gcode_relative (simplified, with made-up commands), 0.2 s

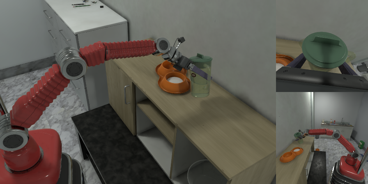R 926 113 156, 80 -17 -58, 4 -94 33, 107. Camera 412 -854 865, 15 78 -61, 98 -20 -1

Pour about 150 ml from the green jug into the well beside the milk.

G91 G1 X2.9 Y34.1 Z-5.5 A-5.1 B-0.4 C5.3 S97.1
